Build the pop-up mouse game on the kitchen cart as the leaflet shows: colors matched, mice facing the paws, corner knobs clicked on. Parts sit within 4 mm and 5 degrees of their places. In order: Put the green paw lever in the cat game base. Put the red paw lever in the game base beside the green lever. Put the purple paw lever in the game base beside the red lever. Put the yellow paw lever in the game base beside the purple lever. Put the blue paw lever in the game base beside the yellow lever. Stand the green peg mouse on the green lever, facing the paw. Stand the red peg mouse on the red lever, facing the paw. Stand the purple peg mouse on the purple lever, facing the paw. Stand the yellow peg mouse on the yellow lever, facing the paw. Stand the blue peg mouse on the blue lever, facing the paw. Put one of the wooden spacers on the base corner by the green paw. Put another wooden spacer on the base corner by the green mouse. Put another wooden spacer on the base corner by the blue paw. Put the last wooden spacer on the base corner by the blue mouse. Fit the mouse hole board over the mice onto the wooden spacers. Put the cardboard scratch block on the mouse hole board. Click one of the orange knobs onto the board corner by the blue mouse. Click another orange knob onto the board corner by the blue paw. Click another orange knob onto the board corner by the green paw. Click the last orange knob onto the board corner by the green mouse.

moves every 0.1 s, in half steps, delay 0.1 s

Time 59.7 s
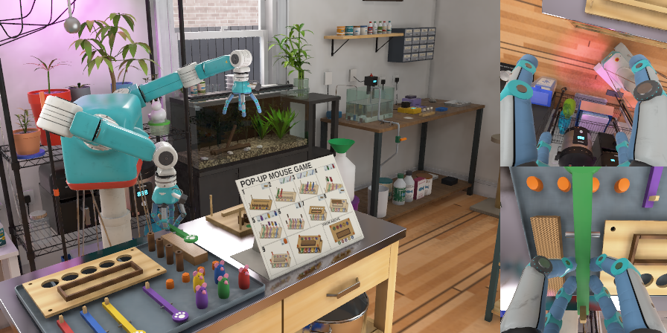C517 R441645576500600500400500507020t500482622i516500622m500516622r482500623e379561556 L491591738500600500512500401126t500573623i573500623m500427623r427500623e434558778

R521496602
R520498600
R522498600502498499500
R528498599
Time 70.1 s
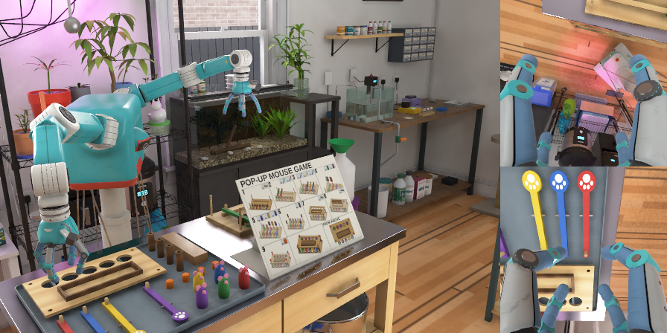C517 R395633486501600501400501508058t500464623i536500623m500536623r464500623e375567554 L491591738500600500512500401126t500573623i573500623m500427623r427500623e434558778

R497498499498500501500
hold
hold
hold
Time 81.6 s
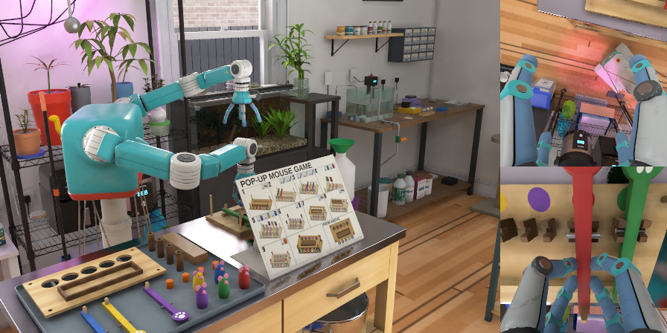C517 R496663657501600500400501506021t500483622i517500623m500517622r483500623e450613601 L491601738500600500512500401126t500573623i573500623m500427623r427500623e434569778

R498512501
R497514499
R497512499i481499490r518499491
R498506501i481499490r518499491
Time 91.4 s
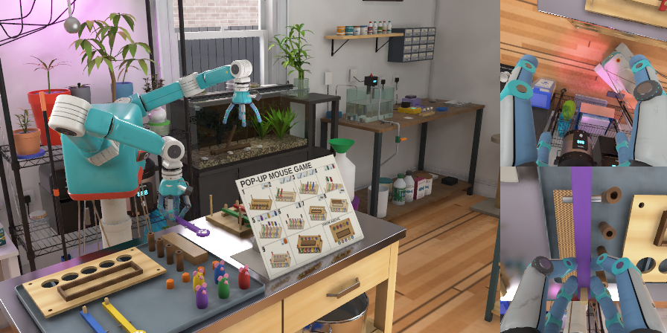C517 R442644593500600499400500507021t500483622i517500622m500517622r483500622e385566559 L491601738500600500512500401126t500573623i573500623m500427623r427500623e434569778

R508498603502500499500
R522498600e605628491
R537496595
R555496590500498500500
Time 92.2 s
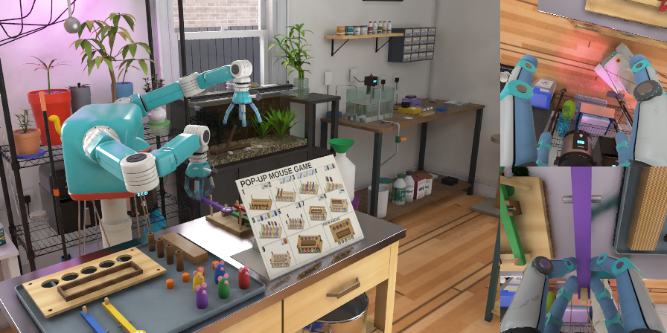C517 R461644633499600500400499506021t500483622i517500622m500517622r483500622e431605572 L491601738500600500512500401126t500573623i573500623m500427623r427500623e434569779

R573498571e570496574
R573498573e562504576
R573498573e558502582
R573498571e550482579
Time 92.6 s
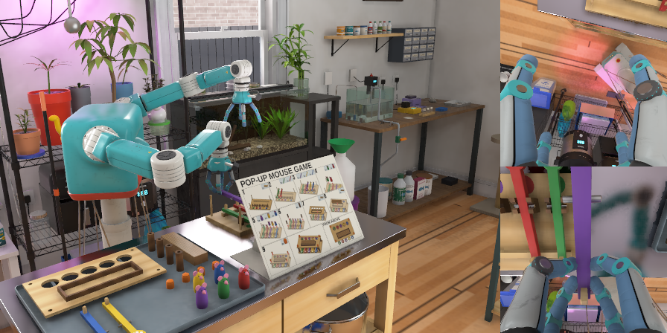C517 R477644649499600500400499506021t500483622i517500622m500517622r483500622e445605589 L491601738500600500512500401126t500573623i573500623m500427623r427500623e434569779

R573500571e546480585
R573504571
R568518566499498498500
R556542554
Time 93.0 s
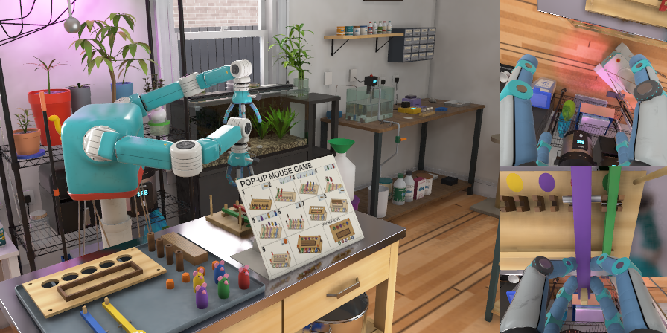C517 R494646664499600500400499506021t500483622i517500622m500517622r483500622e454603609 L491601738500600500512500401126t500573623i573500623m500427623r427500623e434569779

R538562538501500497500
R517562519
R502548505t500513493r516500492
R497526499
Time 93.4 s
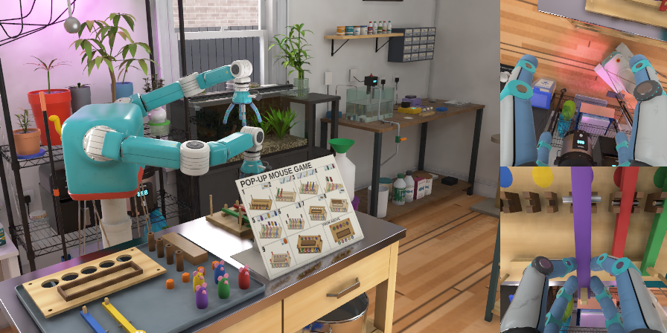C517 R501658672499600500400499505021t500483622i517500622m500517622r483500622e455609616 L491601738500600500512500401126t500573623i573500623m500427623r427500623e434569779

hold
hold
hold
R496500502497502499500
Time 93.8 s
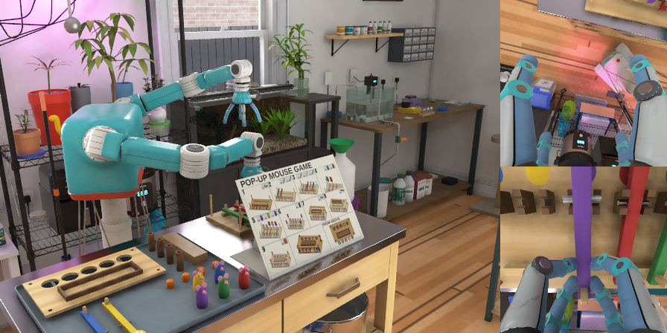C517 R501661671500600500400500505021t500483622i517500622m500517622r483500622e455609616 L491601738500600500512500401126t500573623i573500623m500427623r427500623e434569778

R495506502497504497500
R495508502
R496510500
R498510501
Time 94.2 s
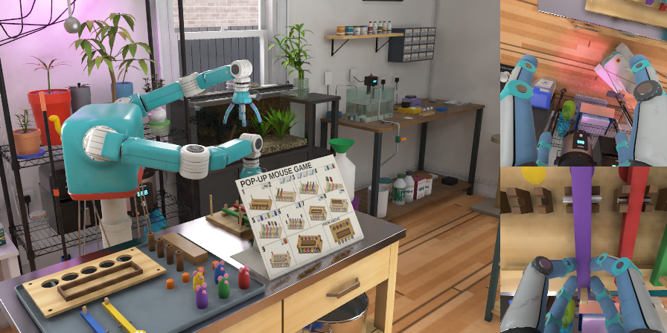C517 R501663672501600499400501507021t500483622i517500622m500517622r483500622e455610616 L491601738500600500512500401126t500573623i573500623m500427623r427500623e434569778

R498508501
R498510501
R497514499
R497512499
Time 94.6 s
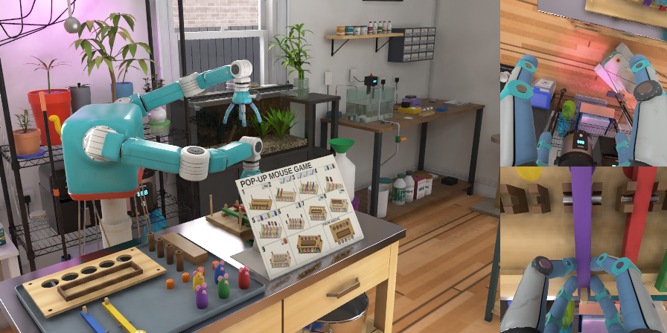C517 R501666672501600499400501507021t500483622i517500622m500517622r483500622e454612617 L491601738500600500512500401126t500573623i573500623m500427623r427500623e434569778

R498506501
hold
R497498499
hold
hold
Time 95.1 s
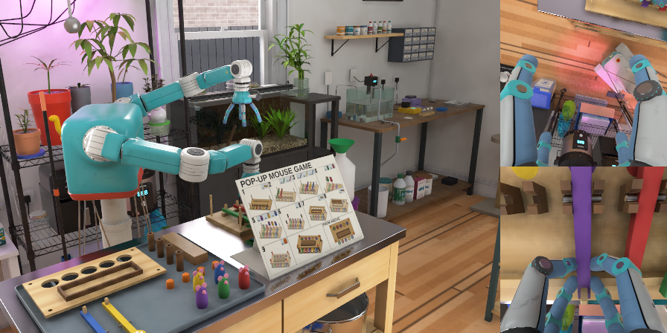C517 R501668672501600499400501507021t500483622i517500622m500517622r483500622e454613617 L491601738500600500512500401126t500573623i573500623m500427623r427500623e434569778

Rt500510495i487500494m499486494r512500495
Rt500504498i495500498m500495498r504500498
Rt500499500i501500500m500501500r499500500
R500492500t500498500i502500500m500502500r498500500
R500468500t500497500i503500500m500503500r497500500
R497438499t500496500i504500500m500504500r496500500
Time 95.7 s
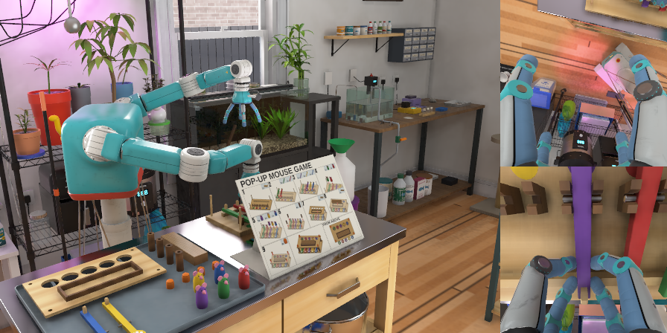C517 R501666672501600498400501507026t500480623i519500623m500520623r481500622e455611617 L491601738500600500512500401126t500573623i573500623m500427623r427500623e434569778

R492414492t500487500i513500500m500513500r487500500
R482408479t500485500i516500500m500515500r484500500
R466426454i513500500
R450454430
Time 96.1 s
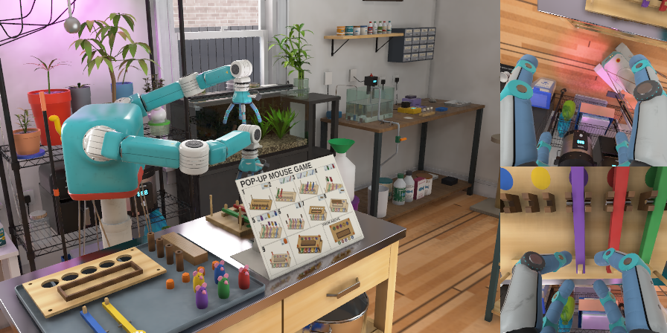C517 R498649669501600499400501507051t500467623i531500623m500532623r469500623e454603609 L491601738500600500512500401126t500573623i573500623m500427623r427500623e434569778

R440476417
R436490415
R436496415501500502500
R436496415
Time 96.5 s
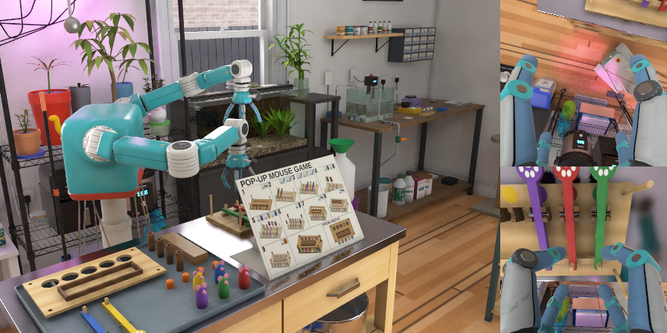C517 R485645651502600499400502507059t500464623i536500623m500536623r464500622e445601588 L491601738500600500512500401126t500573623i573500623m500427623r427500623e434569778

R436496415
R435498413
R435498413
R436500415501500502500
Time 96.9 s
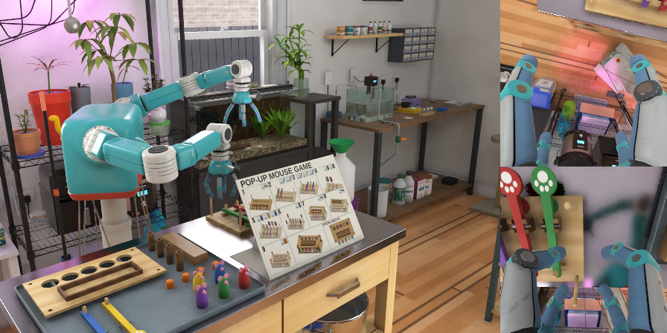C517 R472645631501600499400502507059t500464623i536500623m500536623r464500622e429598570 L491601738500600500512500401126t500573623i573500623m500427623r427500623e434569778

R439506416
R442512412
R447510410
R454508406
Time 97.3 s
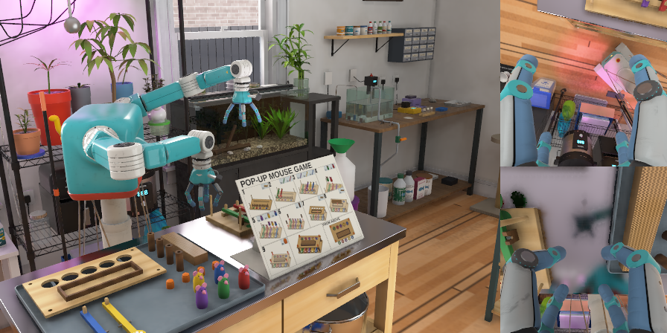C517 R458647612501600499400501507059t500464623i536500623m500536623r464500622e407588558 L491601738500600500512500401126t500573623i573500623m500427623r427500623e434569778

R457504403501500502500
R460504400
R463502401
R461502401
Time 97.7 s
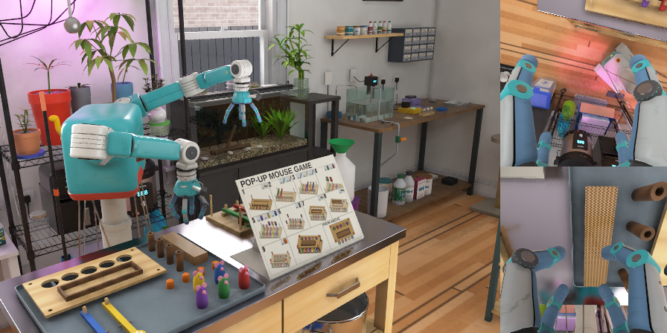C517 R450649591500600500400500507059t500464623i536500623m500536623r464500622e388571557 L491601738500600500512500401126t500573623i573500623m500427623r427500623e434569778

R461502401
R463502401
R462502399
R461502401e470482511
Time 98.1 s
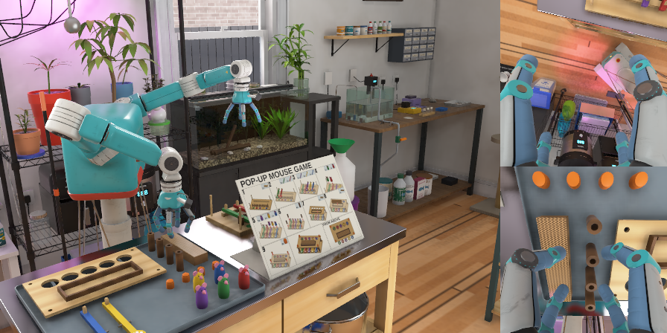C517 R441650569501600500400501507059t500464623i536500623m500536623r464500622e378560561 L491601738500600500512500401126t500573623i573500623m500427623r427500623e434569778

R461502401
R463500401500500500500
R460502400499502503500
R461502401
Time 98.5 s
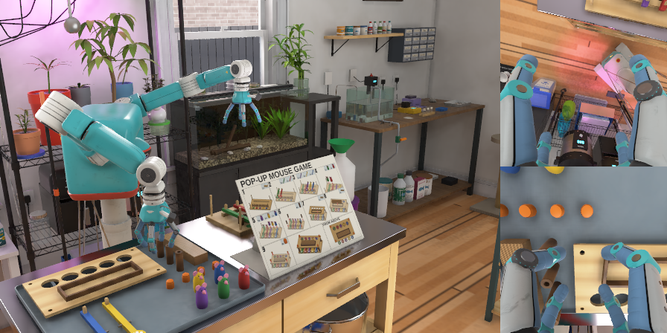C517 R433650547500600500400500508059t500464623i536500623m500536623r464500622e373559562 L491601738500600500512500401126t500573623i573500623m500427623r427500623e434569778

R463502401
R463502401
R461506401
R462510403
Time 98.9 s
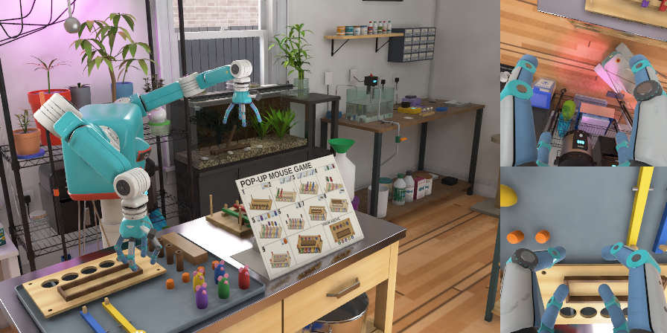C517 R425651525500600500400500508059t500464623i536500623m500536623r464500622e375562560 L491601738500600500512500401126t500573623i573500623m500427623r427500623e434569778

R465526411
R469544420
R479556448
R490556478
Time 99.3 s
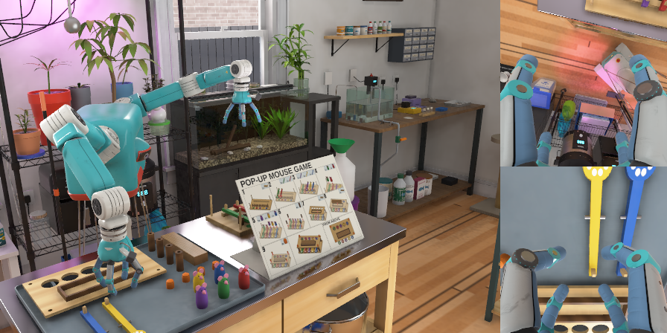C517 R418659506500600500400500508059t500464623i536500623m500536623r464500622e381571556 L491601738500600500512500401126t500573623i573500623m500427623r427500623e434569778

R496532495
R498508501
hold
hold
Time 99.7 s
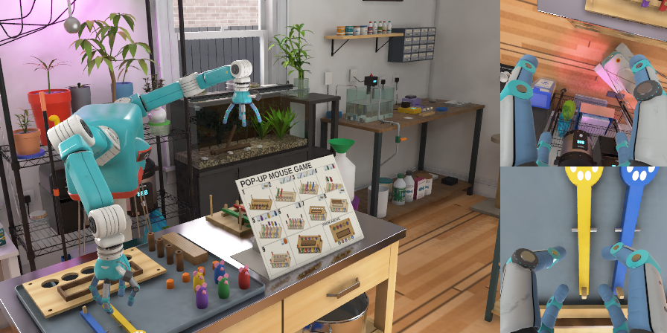C517 R418665505500600500400500508059t500464623i536500623m500536623r464500622e383574555 L491601738500600500512500401126t500573623i573500623m500427623r427500623e434569778

R498506501t500503500i496500500m500496500r503500500
R496514502t500504500i495500500r504500500
R496518502m500496500
R498518501t500504500i495500500m500496500r504500500
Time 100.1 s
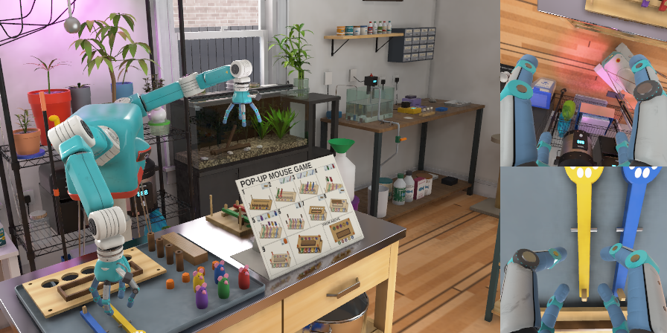C517 R417668505500600500400500508053t500467623i533500623m500533623r466500622e383575555 L491601738500600500512500401126t500573623i573500623m500427623r427500623e434569778

R498518501t500504500i495500500m500496500r504500500
R498518501t500504500i495500500m500496500
R498518501t500504500i495500500m500496500r503500500
R498516501t500504500i495500500m500496500r503500500
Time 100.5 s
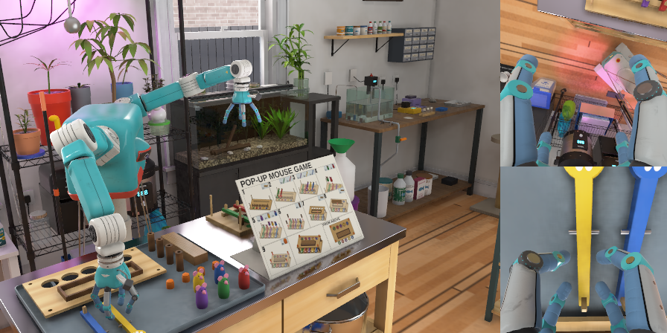C517 R417672505500600500400500508044t500471623i528500623m500529623r470500622e385577554 L491601738500600500512500401126t500573623i573500623m500427623r427500623e434569778

R498508501t500504500i495500500m500496500r503500500
Rt500504500i495500500m500496500r503500500
Rt500504500i495500500m500496500r503500500
Rt500504500i495500500m500496500r503500500
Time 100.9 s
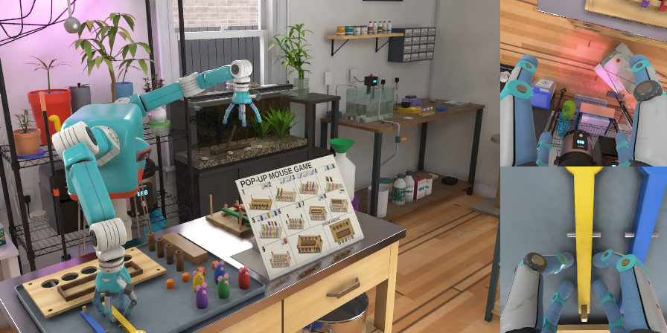C517 R417674505500600500400500508035t500476623i522500623m500525623r473500622e385578554 L491601738500600500512500401126t500573623i573500623m500427623r427500623e434569778

Rt500504501i495500500m500496501r503500501
Rt500504501i495500500m500496501r503500501
Rt500504500i499500500m500495500r504500500
Rt500499500m500494500r505500500
